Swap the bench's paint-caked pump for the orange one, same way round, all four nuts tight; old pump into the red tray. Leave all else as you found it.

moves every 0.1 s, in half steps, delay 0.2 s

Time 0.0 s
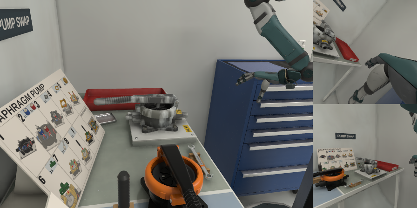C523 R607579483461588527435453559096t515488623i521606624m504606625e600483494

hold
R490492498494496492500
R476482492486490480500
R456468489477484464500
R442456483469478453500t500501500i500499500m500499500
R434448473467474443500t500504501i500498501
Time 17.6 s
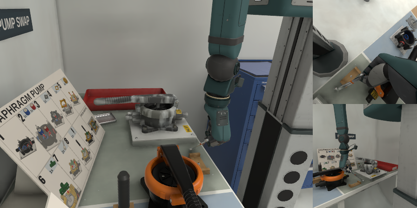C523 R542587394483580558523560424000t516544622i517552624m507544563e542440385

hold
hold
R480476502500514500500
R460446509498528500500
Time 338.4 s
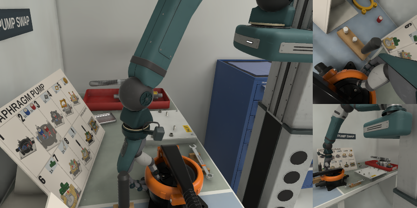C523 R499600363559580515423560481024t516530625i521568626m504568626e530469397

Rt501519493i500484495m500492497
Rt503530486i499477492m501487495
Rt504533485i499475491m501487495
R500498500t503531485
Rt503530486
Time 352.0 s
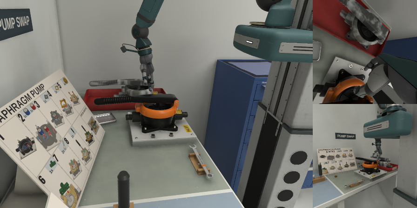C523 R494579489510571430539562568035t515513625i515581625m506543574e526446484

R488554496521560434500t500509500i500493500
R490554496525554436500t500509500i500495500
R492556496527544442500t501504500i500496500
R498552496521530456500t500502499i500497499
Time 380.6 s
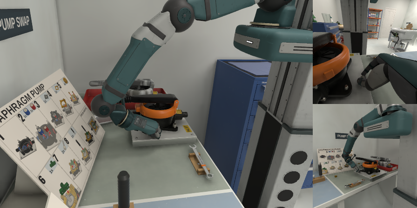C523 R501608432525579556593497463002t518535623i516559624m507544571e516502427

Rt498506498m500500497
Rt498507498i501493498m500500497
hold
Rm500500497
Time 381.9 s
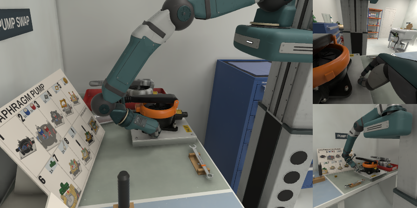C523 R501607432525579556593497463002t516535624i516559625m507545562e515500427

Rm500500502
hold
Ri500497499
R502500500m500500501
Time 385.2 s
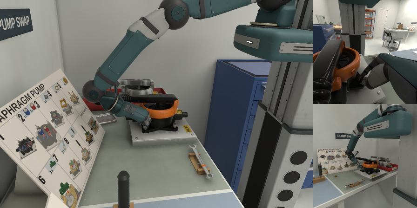C523 R494601441531579553588497453000t516539623i517552623m507545563e513501436

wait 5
R500480494502500502500
R500462486502500506500t499499500i499504501m499500502
R511462470506500524500t499491501i499511502m499499505
R531474455509502540500t499487501i498513502m499498510
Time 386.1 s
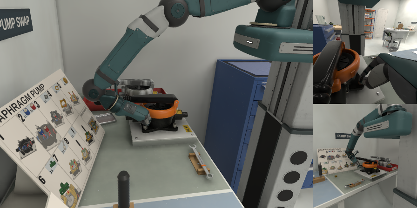C523 R494598440531578554588498453000t516540623i517552623m507545563e513499435

R545478447509506552500t500488501i499511501
R557484441503510564500t500493501i499506501
R567488437497514574500t500496500i500504500m500500502
R571490435489516576500t500498500m500500502
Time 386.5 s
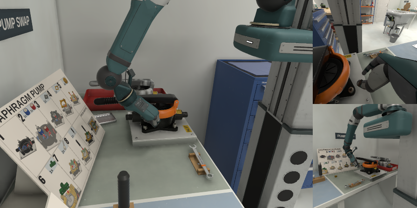C523 R500593430507581558583527452012t515528624i515565625m506543572e514474427

R565492441481518568500t500498500i500502500m500500501
R549494459481514552500
R530496475483510534500
R514500490
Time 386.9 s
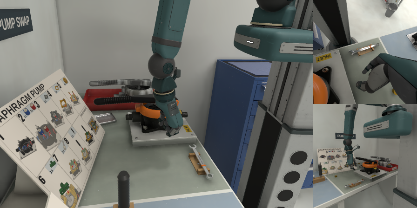C523 R511592417475580554558557442015t515526624i516568625m506543574e526449414

hold
R500500500500500500500
hold
hold
R500492500e500492500
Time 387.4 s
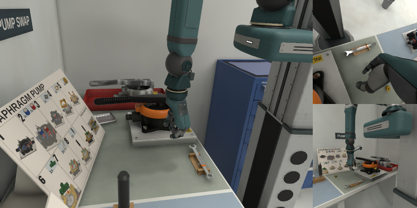C523 R515591413465580549546560435017t515525624i515569625m506543574e529445412

R500476500e500476500
R500460500e500460500
R500450502e502450502
R500446502e504448502
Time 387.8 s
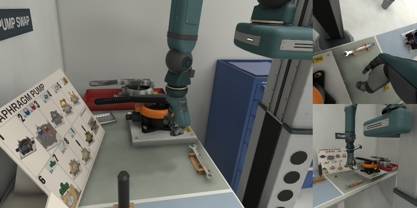C523 R515588413465580549546560435017t515525624i515569625m506543574e529442412

R500452500e502452502
R500458500e500458500
R500460500e500460500
R500460500e500460500
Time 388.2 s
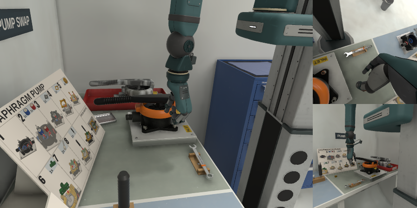C523 R515578413465580549546560435017t515525624i515569625m506543574e530432412

R500462500e500460500
R500464500e498464498
R500458500e500458500
R500458500e500458500
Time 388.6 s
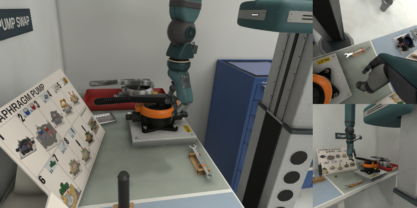C523 R515569413465580549546560435017t515525624i515569625m506543574e530424412

R500468502e496466498
R500484500e494482496
R500494500
hold
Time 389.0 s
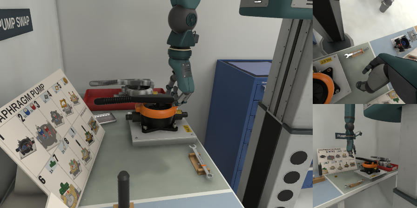C523 R515562413465580549546560435017t515525624i515569625m506543574e530416412

hold
hold
R514508486500498500500
R531520469
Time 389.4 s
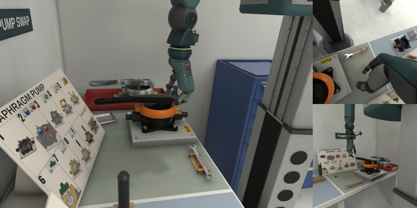C523 R515561413465580549546560435017t515525624i515569625m506543574e529415412

R549532451500498500500
R559540439500496500500
R563544435500496500500
R563544433498496500500
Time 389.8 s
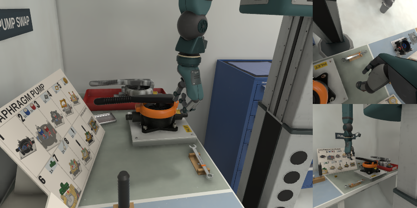C523 R522566406465580549547560435017t515525624i515569625m506543574e532418405

R565542435498496500500
R565542435500496500500
R565544435500496500500
R561550437
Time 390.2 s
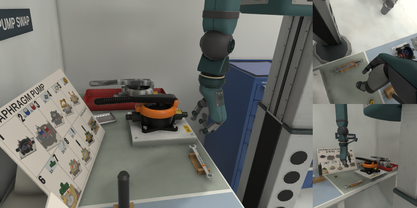C523 R536575392463580548549560437017t515525624i515569625m506543574e541427390

R549564449498496500500
R535576465
R518570484
R506552494
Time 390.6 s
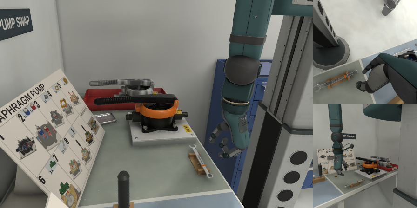C523 R547587380462580547550560438017t515525624i515569625m506543574e552438378

R500528500
hold
hold
R500500502500500500500
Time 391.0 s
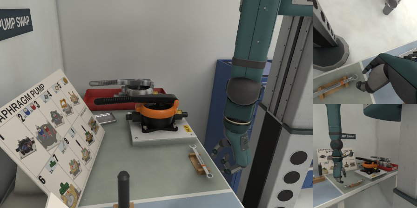C523 R548597379462580547550560438017t515525624i515569625m506543574e554449376

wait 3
R500510502
R498520502
R496534504
R496542506
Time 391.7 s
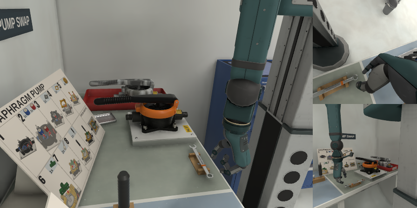C523 R548597379462580547550560438017t515525624i515569625m506543574e554450376

R496548508
R496546508
R492538510
R490528514
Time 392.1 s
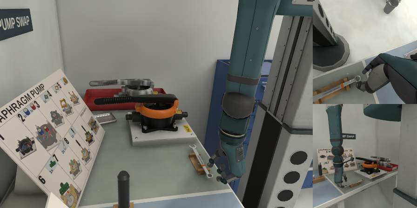C523 R548606380462580547551560438017t515525624i515569625m506543574e553458377

R488514514
R488506516
R486500518
R486500518t500501500i499500500
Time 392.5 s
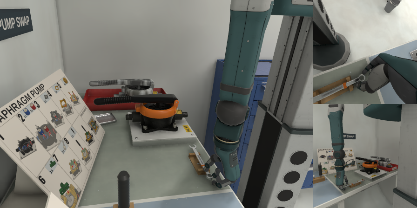C523 R545612383462580547550560438017t515525624i515568625m506543574e551465379

R490498510
R496496504
R500486500t500505499i501496499m500500499
R502476500t500507499i501493499m500500497
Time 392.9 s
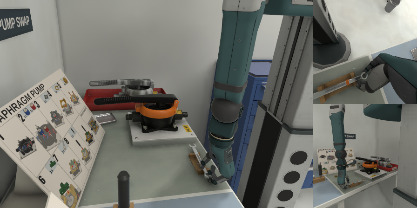C523 R543612386462580547550560438016t515525624i515568625m506543574e548464381

R504462504t500509498i501491498
R502452506t500504499i500495499m500500497
R502442512t501506499i501494499m500500497
R500440516i501495499m500500497
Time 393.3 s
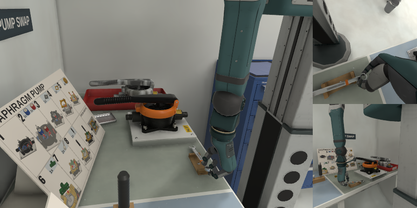C523 R544606386462580546550560438005t515533623i516561624m506543571e548460380

R500442522t500505499m500500497
R500446526t500504499i500496499m500500497
R498454526500500500500t500504499i500496499m500500497
R498464522m500500497
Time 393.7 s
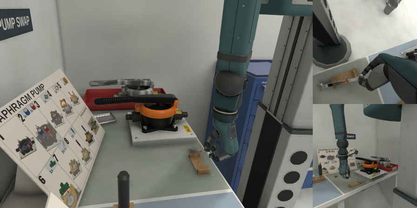C523 R544594390462580546550560438000t516537622i517557623m506543568e546448381

R498476516
R500486510t500501500i500499500m500501498
hold
Rt500502500i500498500
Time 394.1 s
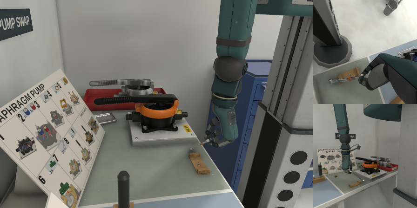C523 R543587394461580546550560438000t516539622i517555623m506543565e545440383

Rm500501499
Rt500503499i500497499
Rt500504499i501496499
R498500500500502500500
R498500500500514500500
R498500500500530500500i501496499
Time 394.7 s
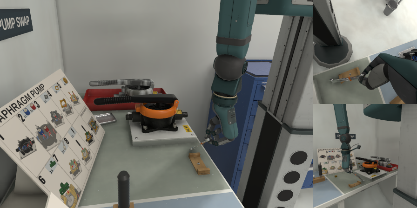C523 R544587394462580546550560438000t516540622i517554623m506545563e544439383

R498500498500538500500
R496500498500538500500t500503499
R496500500500538500500t500504499i500496498
R496500500500536500500
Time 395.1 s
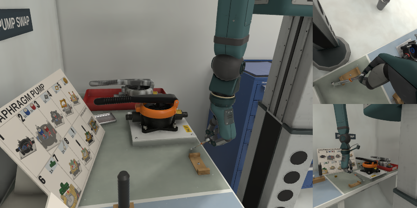C523 R543587394470580552539560430000t516540622i517554624m506545563e543439384

R498500500500524500500
Ri500496499
Rt502503499
hold
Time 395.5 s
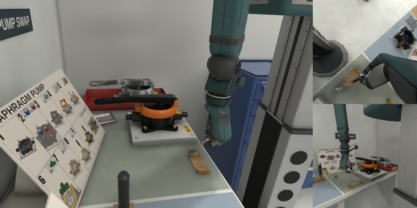C523 R543587394484580558522560423000t515541622i517554623m506545563e542439385

Ri501495498
Rt501504499
Rt501506499i501493498
Rt502510497i502490496
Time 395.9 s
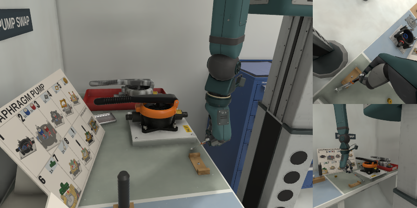C523 R543587394484580558521560423000t515541622i517554624m506545563e542439385

hold
Rt502511496i502488495
hold
hold
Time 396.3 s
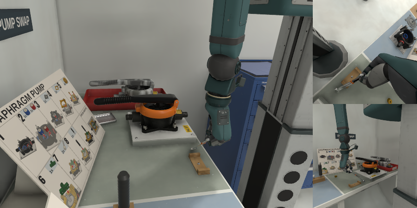C523 R543587394484580558521560423000t515542622i517553624m506545563e542439385

hold
hold
Rt503516493i503483492
Rt504518492i504481491
hold
